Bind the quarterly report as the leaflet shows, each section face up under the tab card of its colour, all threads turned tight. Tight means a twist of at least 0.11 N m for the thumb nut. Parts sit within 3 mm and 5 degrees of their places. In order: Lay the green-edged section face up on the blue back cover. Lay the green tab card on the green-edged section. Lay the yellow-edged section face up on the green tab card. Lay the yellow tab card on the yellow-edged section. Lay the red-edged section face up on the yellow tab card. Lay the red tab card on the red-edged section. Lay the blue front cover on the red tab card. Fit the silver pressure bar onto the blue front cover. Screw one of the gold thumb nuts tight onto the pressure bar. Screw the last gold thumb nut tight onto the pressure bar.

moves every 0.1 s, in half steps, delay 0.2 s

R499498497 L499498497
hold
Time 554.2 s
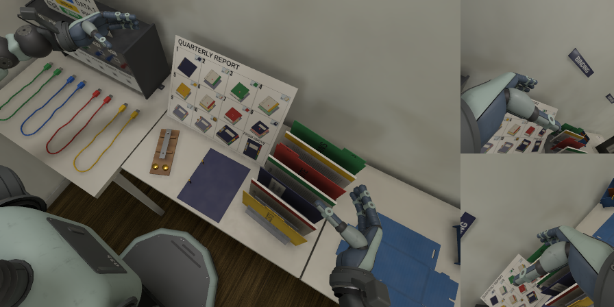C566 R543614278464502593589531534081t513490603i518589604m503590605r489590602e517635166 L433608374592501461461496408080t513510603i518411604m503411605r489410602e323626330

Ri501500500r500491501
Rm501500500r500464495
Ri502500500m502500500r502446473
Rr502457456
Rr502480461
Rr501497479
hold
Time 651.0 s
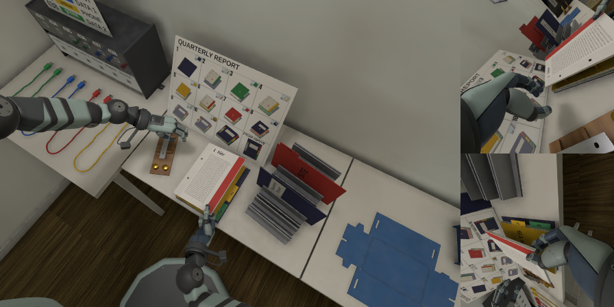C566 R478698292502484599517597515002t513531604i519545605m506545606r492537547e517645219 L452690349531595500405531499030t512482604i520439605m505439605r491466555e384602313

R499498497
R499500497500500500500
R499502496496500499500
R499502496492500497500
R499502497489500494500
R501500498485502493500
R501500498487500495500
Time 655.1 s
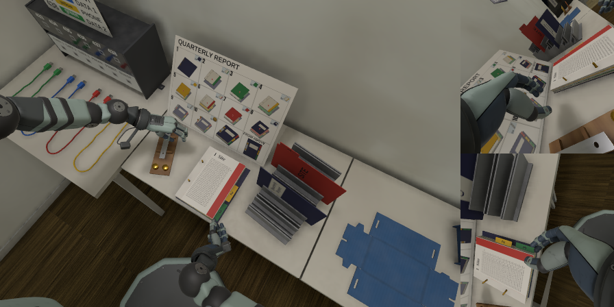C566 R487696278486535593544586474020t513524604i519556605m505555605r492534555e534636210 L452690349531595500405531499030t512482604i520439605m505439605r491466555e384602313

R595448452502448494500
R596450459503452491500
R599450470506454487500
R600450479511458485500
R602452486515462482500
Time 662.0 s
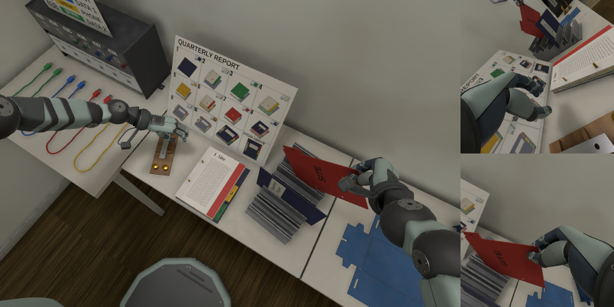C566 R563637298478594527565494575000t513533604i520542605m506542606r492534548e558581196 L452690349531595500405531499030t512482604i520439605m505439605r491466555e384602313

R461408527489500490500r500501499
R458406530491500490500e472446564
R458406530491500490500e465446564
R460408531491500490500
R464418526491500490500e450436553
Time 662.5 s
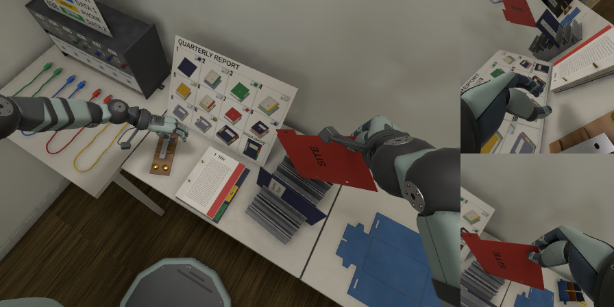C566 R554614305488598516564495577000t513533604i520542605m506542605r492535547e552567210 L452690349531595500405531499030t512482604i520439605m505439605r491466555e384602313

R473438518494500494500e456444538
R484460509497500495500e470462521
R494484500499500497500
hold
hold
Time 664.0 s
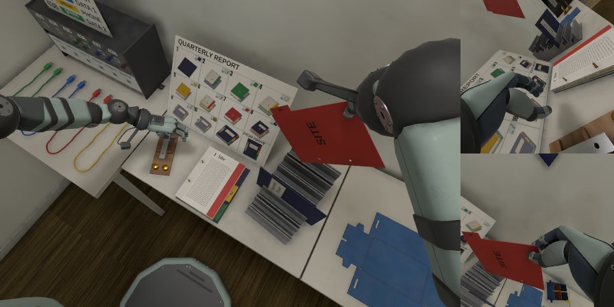C566 R548597310495599510564495577000t513533604i520542605m506542605r492536547e541551221 L452690349531595500405531499030t512482604i520439605m505439605r491466555e384602313

R479516493496516518500i498494497m498490494r499501500e485490514
R468526489494526525500e481488519
R458534488491534533500e479488525
R454538486490536537500e479490525
R456540485490536537500e482494521
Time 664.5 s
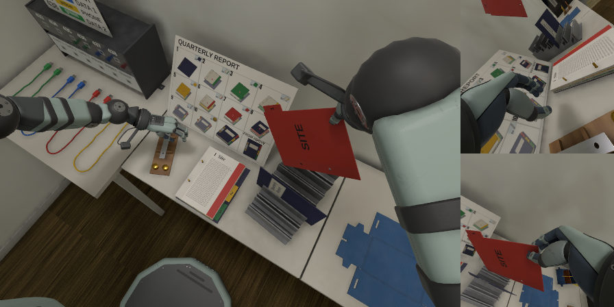C566 R542602309481598508575509566000t513533604i520543605m506541605r491536547e539549223 L452690349531595500405531499030t512482604i520439605m505439605r491466555e384602313

R457540483490538537500e487500519
R457538483490538537500e494508517
R455540483490538537500e499512515
R455542483490538537500e505518510
R455542483492538537500
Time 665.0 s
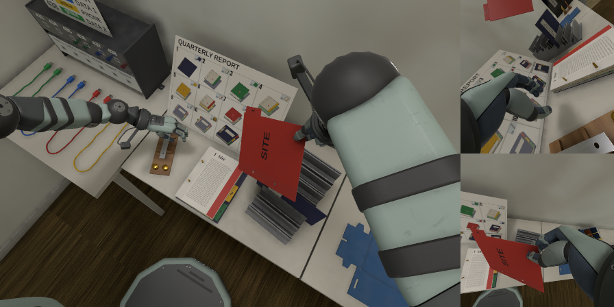C566 R529613305451587510584543534000t514533604i520543605m506541605r491536547e536548227 L452690349531595500405531499030t512482604i520439605m505439605r491466555e384602313

R455542485492536537500
R455546483494536536500
R456550481499538534500
R454554480502540532500
R452556479504542531500
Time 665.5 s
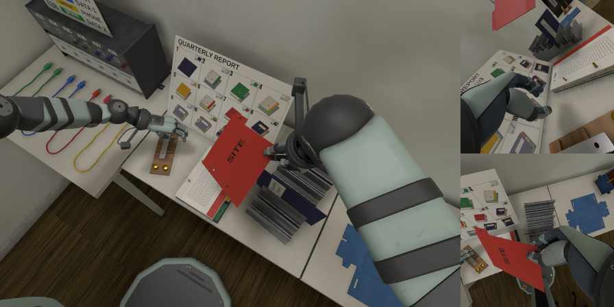C566 R515625302431567526570571501000t514533604i520543605m506541605r491536547e541556227 L452690349531595500405531499030t512482604i520439605m505439605r491466555e384602313

R451560481507542528500
R450562481509542524500
R450564481511544523500
R450570481514546522500
R448572480516546520500
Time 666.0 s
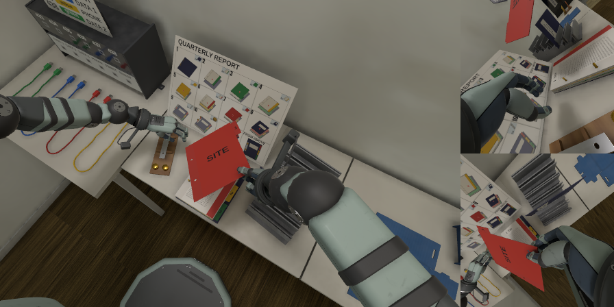C566 R502641298432546557545588482000t514533604i520543605m506541605r491536547e550572220 L452690349531595500405531499030t512482604i520439605m505439605r491466555e384602313

R445574481519546519500e501586503
R445574481520546517500
R446574484520546515500
R452572486519542513500
R458568486518536510500
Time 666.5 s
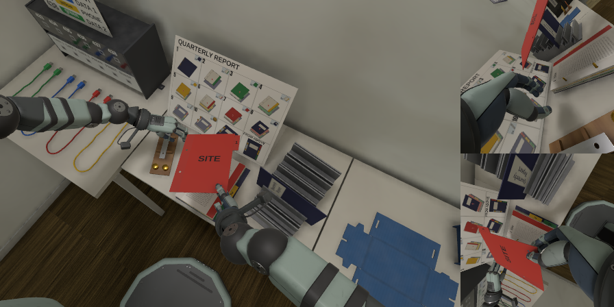C566 R487661294458523588519597483000t514533604i520543605m506541605r491536547e551594220 L452690349531595500405531499030t512482604i520439605m505439605r491466555e384602313

R468562489519530506500
R478558490518526504500
R484558492517522499500
R487562495519518494500
R492558497520516492500
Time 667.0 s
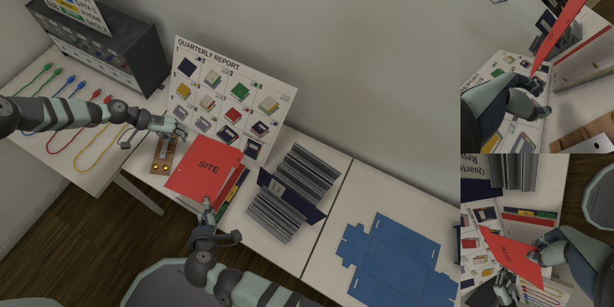C566 R478678292487507599507600494000t514533604i520543605m506541605r491536547e541620222 L452690349531595500405531499030t512482604i520439605m505439605r491466555e384602313

R496542499515510492500
R498526499511506493500
hold
hold
R503498499
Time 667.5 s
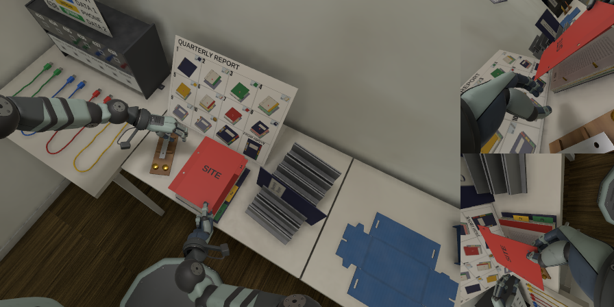C566 R477691291497495600513599505000t514533604i520543605m506541605r491536547e526633228 L452690349531595500405531499030t512482604i520439605m505439605r491466555e384602313

hold
hold
hold
hold
R501504496499500496500
R501510496497502490500
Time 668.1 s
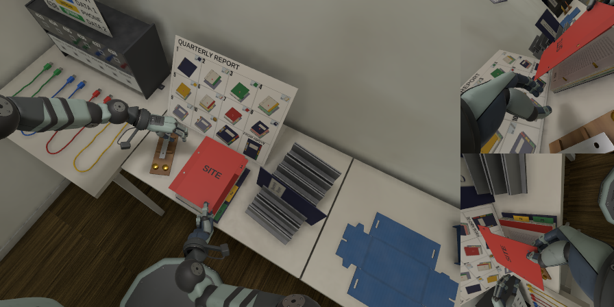C566 R477691292497495600513599505000t514533604i520543605m506541605r491536547e526634228 L452690349531595500405531499030t512482604i520439605m505439605r491466555e384602313

R501518496493502483500t500519492i498494498
R501522496490502480500
R501522496492502480500
R501518496494502485500
R499514496496502492500
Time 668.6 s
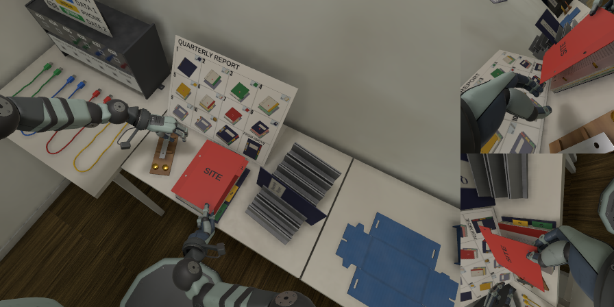C566 R478695291498500600525597500000t514533604i520544605m506541605r491536547e523635229 L452690349531595500405531499030t512482604i520439605m505439605r491466555e384602313

R499508496
R501502496500500500500
hold
R501498498
hold
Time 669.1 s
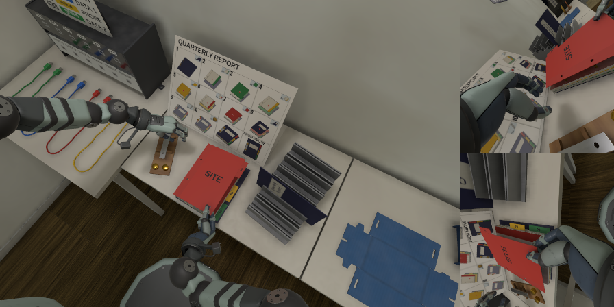C566 R478699291499503600532595497000t514533604i520544606m506541605r491536547e520637230 L452690349531595500405531499030t512482604i520439605m505439605r491466555e384602313

hold
R499500497500502500500
R497500497499502497500
R494502498493502496500
R496504499489504494500
R499504497491502495500
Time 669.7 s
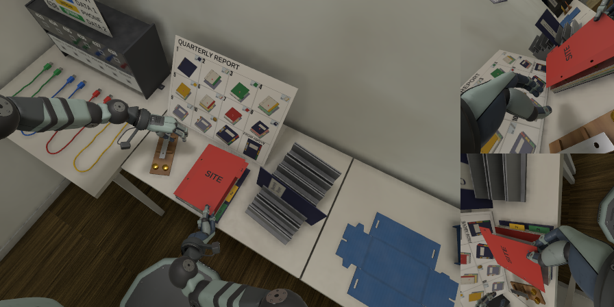C566 R478699291500504600532595496000t514533604i520544606m506541605r491536547e519637230 L452690349531595500405531499030t512482604i520439605m505439605r491466555e384602313

R499502496493500496500
R501500496
hold
hold
hold
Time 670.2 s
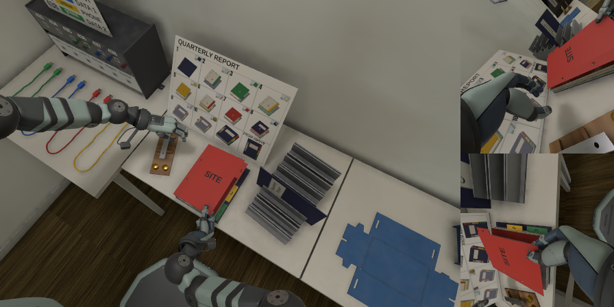C566 R477700291502511599536593489000t514533604i520544606m506541605r491536547e519638229 L452690349531595500405531499030t512482604i520439605m505439605r491466555e384602313

hold
hold
R501498496498500499500
R501498496498502499500
R501498496498502499500
R499498496498502499500
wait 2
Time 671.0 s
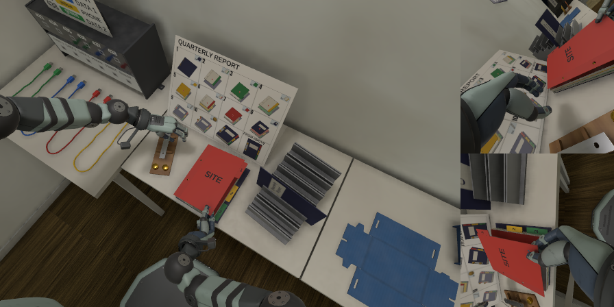C566 R477700291503513599536592487000t514533604i520544606m506541605r491536547e520638229 L452690349531595500405531499030t512482604i520439605m505439605r491466555e384602313

hold
hold
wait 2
R501500498489500496500
R499500497480500491500
R499500497478500490500
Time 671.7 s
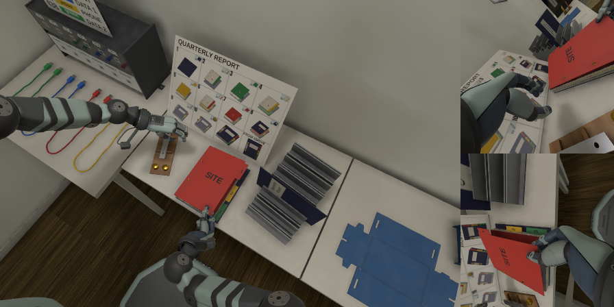C566 R477700291503514599537592485000t514533604i520544606m506541605r491536547e519638229 L452690349531595500405531499030t512482604i520439605m505439605r491466555e384602313

R501502498482500492500
Rt499518492
R501500498496500499500
hold
hold
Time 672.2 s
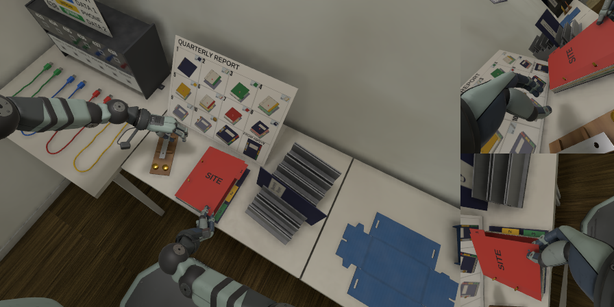C566 R477701291505529596543586472000t514533604i520544606m506541605r491536547e520641224 L452690349531595500405531499030t512482604i520439605m505439605r491466555e384602313

R499498497t499514495i499494498m498493497
R499496497t500505498i500498499m499498499
Rt500499500i499500500m501500500
Ri499501500m500501500
Rt500499500m500501499
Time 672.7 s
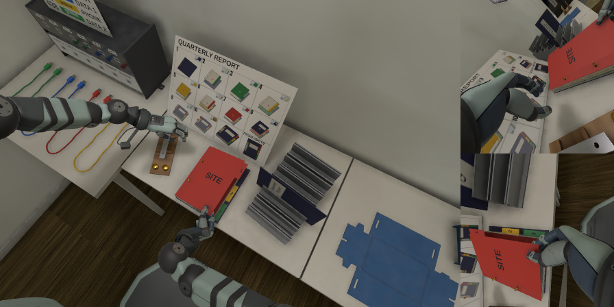C566 R477701291505529595543586471000t514533604i520545606m506542606r491536547e520641223 L452690349531595500405531499030t512482604i520439605m505439605r491466555e384602313

R499500496i500501500m500501499
R499498489t500497499i500503499m501503499
R501498479t499493500i500507500m501508500r500499502
R503494467503498499500t499491500i500509499m500511500r501498505
R506488458503492499500t499494501i500506500r501498506
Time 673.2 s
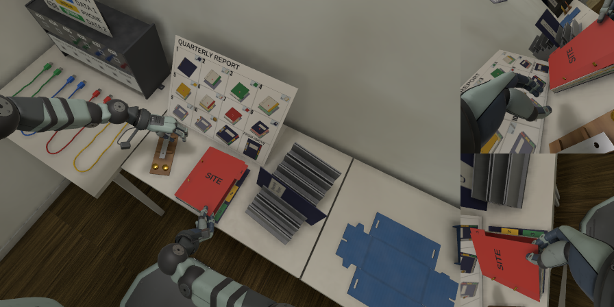C566 R477701290505530595543586471003t514530604i519547606m507544605r491536547e520641224 L452690349531595500405531499030t512482604i520439605m505439605r491466555e384602313

R522478455501482498500t500498500m499505501r500498505
R538468456501470498500r500499504
R553458457501458498500t500501500
R561452457501450496500m499500500
R567450459504448495500
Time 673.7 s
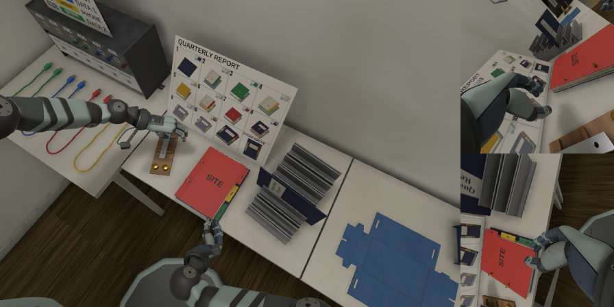C566 R481696280492529595548585478019t513523604i519555605m506555605r491533554e530630227 L451690349531595500405531499030t512482604i520439605m505439605r491466555e384602313

R569450460504450493500r500500501e578402425
R571454465503454491500
R576458469506456487500
R580460475510456482500
R585464480512460479500
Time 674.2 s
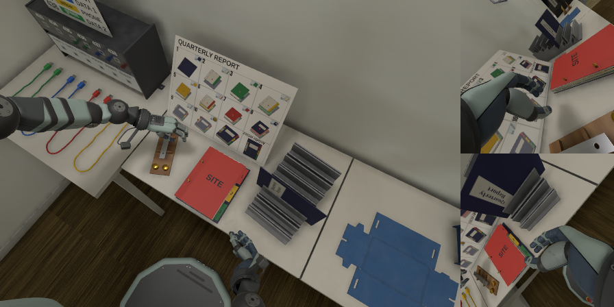C566 R501682269448528581557582508018t513524605i519555605m505555606r492533555e553603211 L452690349531595500405531499030t512482604i520439605m505439605r491466555e384602313

R592468485514464477500
R597470489519466475500
R602472492523468470500
R603474495525470469500
R604476499528472467500
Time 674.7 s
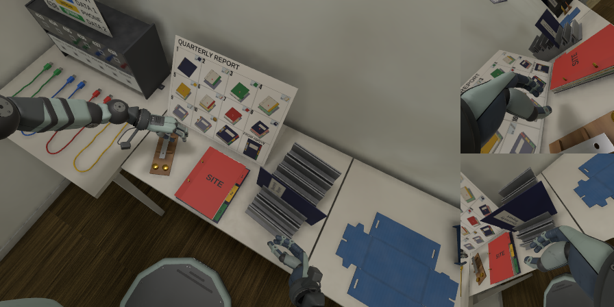C566 R525673264429531563564564542018t513524605i519555605m505555606r492533556e558585191 L452690349531595500405531499030t512482604i520439605m505439605r491466555e384603313

R602478503529474465500
R592480510525480464500
R576480518524486462500
R556484528520492458500
R538488536519500458500
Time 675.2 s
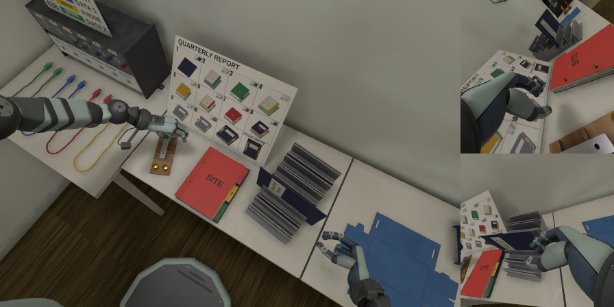C566 R554668266427541554567528569018t513524605i519555605m505555606r492533556e558585186 L452690349531595500405531499030t512482604i520439605m505439605r491466555e384603313

R523488539515506461500
R509492535511508468500
R501496522506506483500
R498498506
hold
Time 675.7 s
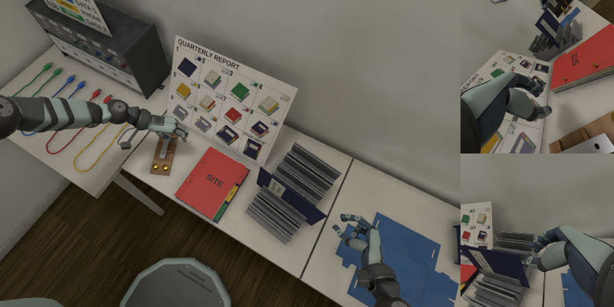C566 R563666276444555562571494570018t513524605i519555605m505555606r492533556e558588192 L452690349531595500405531499030t512482604i520439605m505439605r491466555e384602313

R499498497500500500500
hold
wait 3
R496498499
R496498501
hold
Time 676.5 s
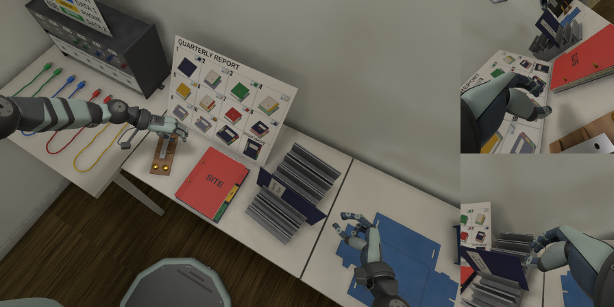C566 R563666276445556562572493569018t513524605i519555605m505555606r492533556e558588193 L452690349531595500405531499030t512482604i520439605m505439605r491466555e384602313

hold
hold
R489504501501502498500
R477510505503502499500
R473516512
R471518516500502500500
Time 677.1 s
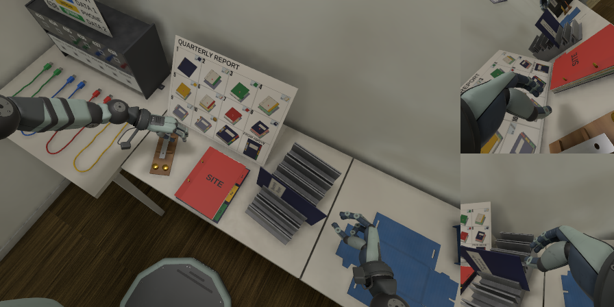C566 R562667276446556563572493569018t513524605i519555605m505555606r492533556e558588193 L452690349531595500405531499030t512482604i520439605m505439605r491466555e384602313

R473518518
R475518517
R481512513
R489508507
R492504504
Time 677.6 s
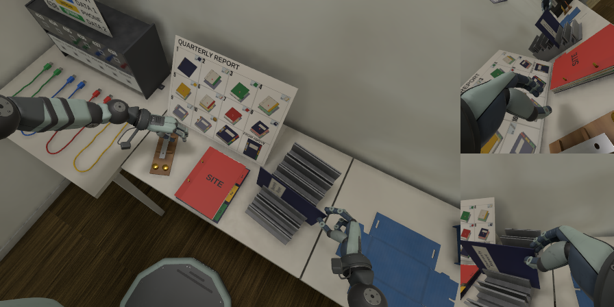C566 R555672281446555564573492568018t513524605i519555605m505555606r492533556e557592199 L452690349531595500405531499030t512482604i520439605m505439605r491466555e384602313

hold
hold
hold
R501498498t500504500i500496500m500496500
R501500498t500506500i500495500m500494500
Ri500494500
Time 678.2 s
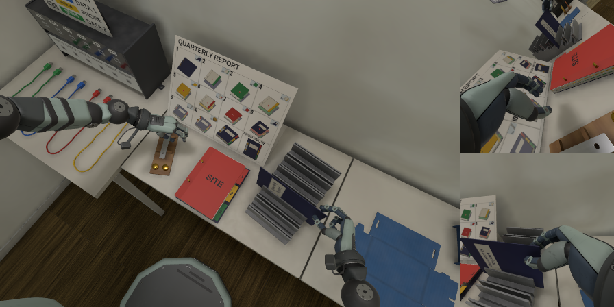C566 R553673282446556563573492568018t513524605i519555605m505555606r492533556e557593201 L452690349531595500405531499030t512482604i520439605m505439605r491466555e384602313

R498498499t500505500i500494500m500494500
Rt500505500i500494500m500494500
Rt500505500i500494500m500494500
Rt500505500i500495500m500495500
R498496499501500498500t500504498i500497498m500498498
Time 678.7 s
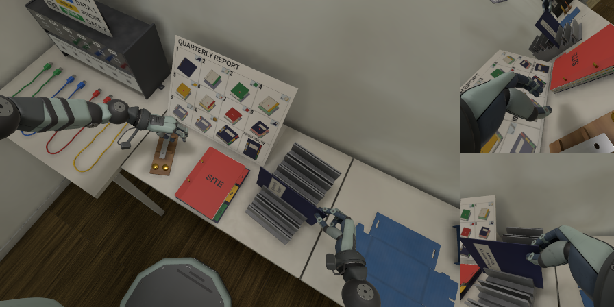C566 R553673282446556564573492568001t513532605i520546606m505546606r492533556e557594201 L452690349531595500405531499030t512482604i520439605m505439605r491466555e384602313

R498486499496500494500t501511495i499495497m500495496r500500498
R498472499489498490500t502518492i498493496m499493495
R498454499482498483500t502518492i498492497m499492496r500500497
R497442501476498477500e499418483
R497440501473496474500r500500498e494416485
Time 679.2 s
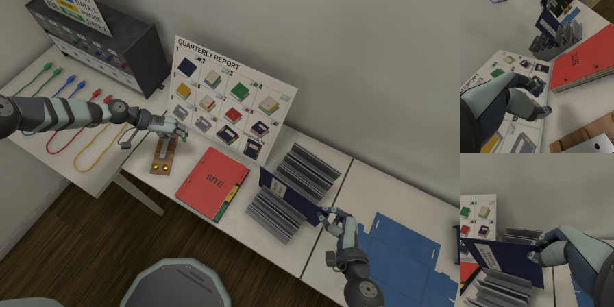C566 R553670282449562560572492569000t513534604i520544605m505544605r492533554e557589200 L452690349531595500405531499030t512482604i520439605m505439605r491466555e384602313

R496444499473496474500i497491496r500500498e488420498
R496448501475498475500r500500498
R495452503475498475500
R489454509475498475500r500500498
R482452515474500476500
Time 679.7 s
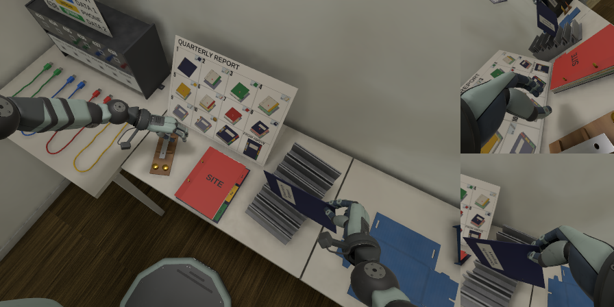C566 R553655282466585541568492573000t513534604i519544605m505544605r492533551e555567197 L452690349531595500405531499030t512482604i520439605m505439605r491466555e384602313

R468450525476500477500
R454446535480500478500r500501498
R440444545481500481500
R436444550482500483500
R445454543486500487500
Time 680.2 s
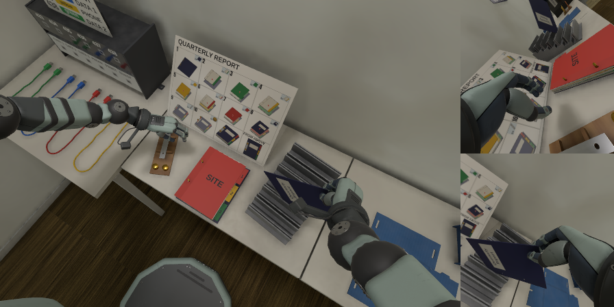C566 R546642288486597521565494575000t513534604i519544605m505544605r492534548e543546211 L452690349531595500405531499030t512482604i520439605m505439605r491466555e384602313

R460468531491500490500r500501499
R479482512495500496500
R496494501
hold
hold
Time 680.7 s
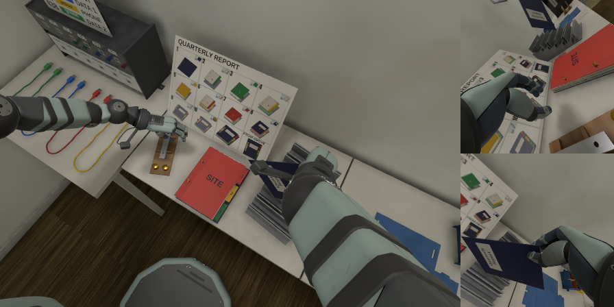C566 R535633297495599511565495576000t513534604i519544605m505544605r492535547e526535225 L451690349531595500405531499030t512482604i520439605m505439605r491466555e384602313

hold
R499498497
hold
hold
R503498497
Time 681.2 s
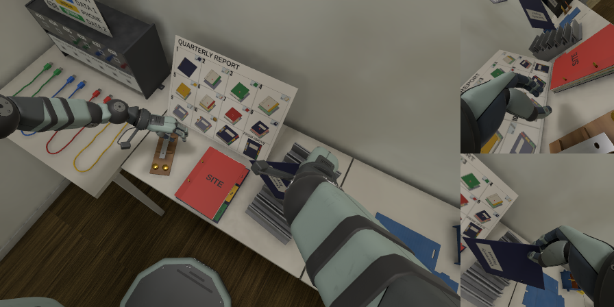C566 R536634297495599511565495576000t513534604i519544605m505544605r492535547e526535225 L452690349531595500405531499030t512482604i520439605m505439605r491466555e384602313

R504498495
hold
hold
hold
R492502497497508508500
R484506497497516516500
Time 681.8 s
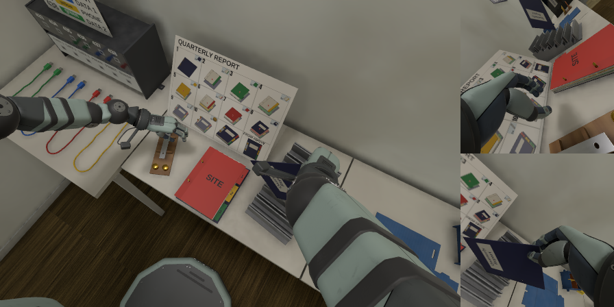C566 R536634297495599511565495576000t513534604i519544605m505544605r492535547e526535224 L452690349531595500405531499030t512482604i520439605m505439605r491466555e384602313

R473510497494526525500
R468514495491534533500
R464514494490536537500
R464516494489536539500
R466516495490536537500
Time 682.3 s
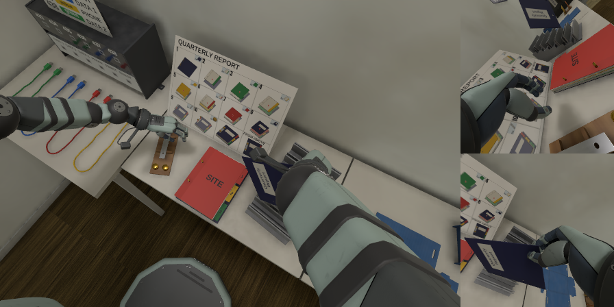C566 R530636296479597508577511562000t513534604i519544605m505544605r492535547e525537227 L452690349531595500405531499030t512482604i520439605m505439605r491466555e384602313

R465516492490538537500
R465514492490538537500
R465516492492536537500
R465518492492536537500
R463520492493536538500
